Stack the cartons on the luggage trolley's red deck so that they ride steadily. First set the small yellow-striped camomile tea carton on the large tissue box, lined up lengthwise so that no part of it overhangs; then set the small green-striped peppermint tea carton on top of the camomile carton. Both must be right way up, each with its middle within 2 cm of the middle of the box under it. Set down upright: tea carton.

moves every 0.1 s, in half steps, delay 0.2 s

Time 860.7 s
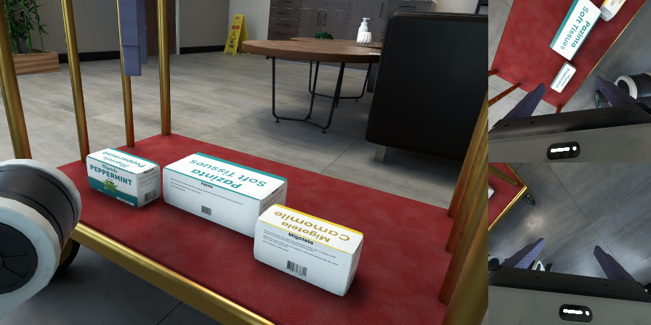C522 R526503229500600500518500402128e474438174 L455522404500600500518500402128e383476396

hold
L502502501
L513510500497502497500
L530524497494504492500e514514488
L549540492493508489500e524526476
L567552487490510484500e535532469
L586564480489514480500e543534463
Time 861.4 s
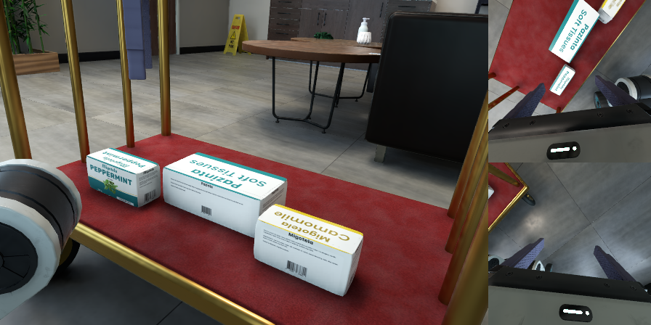C522 R526503229500600500518500402128e474438174 L457524403502600498517498402128e384478395

L601574470488518478500e553536456
L613578459491522474500e562536448
L621578445494526473500e569534444
L627576432498530472500e574530443
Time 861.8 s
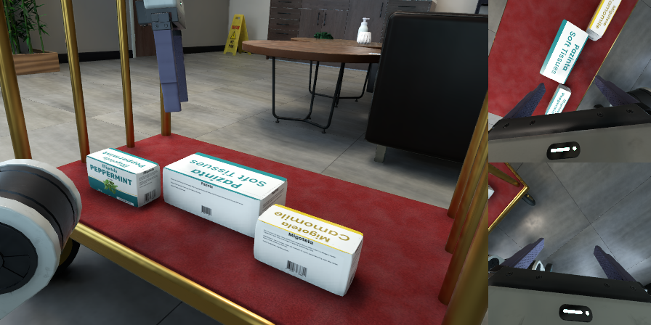C522 R526503229500600500518500402128e474438174 L476538399515598488505487401128e394485387

L629568420501534471500e576522442
L624556410504534472500e576514442
L616544408506534475500e571506444
L603532408507532477500e565502451
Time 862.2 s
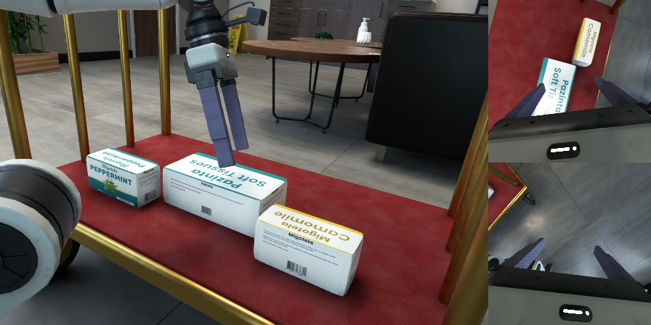C522 R526503229500600500518500402128e474438174 L499553386528594480484484403128e411491375

L586520416508528480500e553498458
L567512431510524482500e542496467
L547506449506518487500e528496475
L525504472502510492500
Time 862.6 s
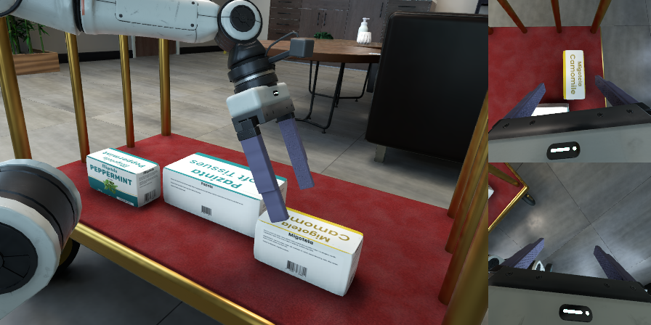C522 R526503229500600500518500402128e474438174 L523562366538589475458493410128e426492364

L510500488
hold
hold
hold
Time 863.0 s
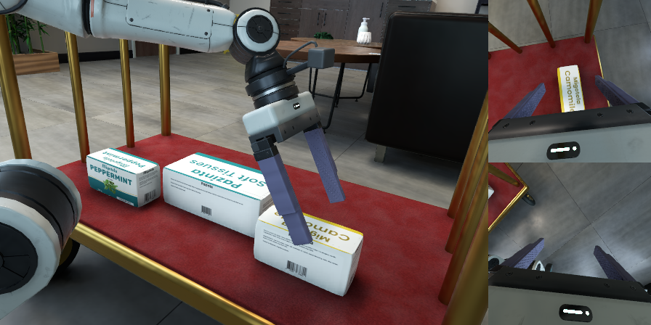C522 R526503229500600500518500402128e474438174 L531563357542587474447500415128e430491361

L499520502500500500460
L499542502502500501460
L499556502502500501460
L500560500
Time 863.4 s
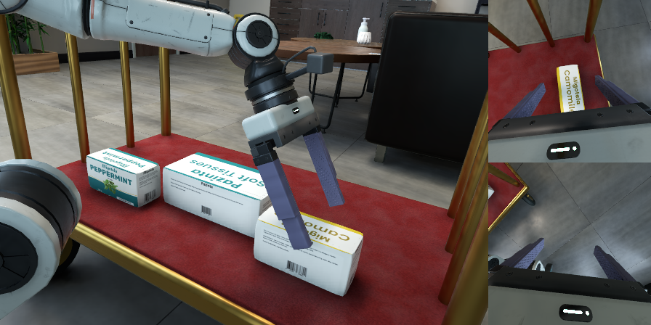C522 R526503229500600500518500402128e474438174 L531566357542587474448500415128e430491361

L500552500501498498464
L500534500
L499516502500500500500
hold
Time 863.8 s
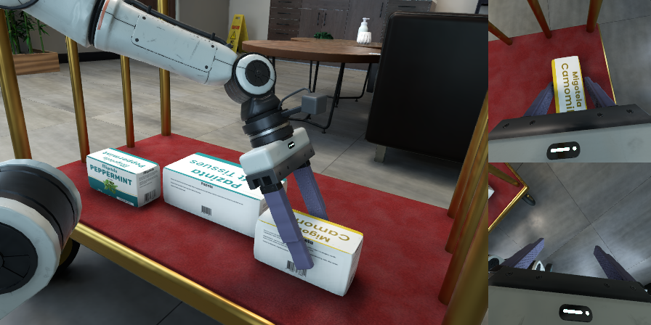C522 R526503229500600500518500402128e474438174 L531578357543587474448500414077e434490361

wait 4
L500500500500500500497
hold
hold
hold
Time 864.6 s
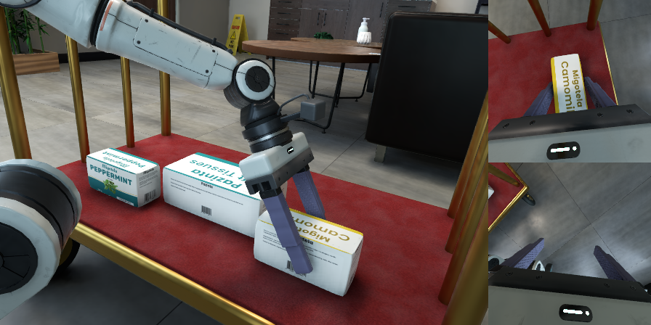C522 R526503229500600500518500402128e474438174 L531579357543587474448500415077e435489361

L500500500500500500497
hold
L500500500500500500497
hold
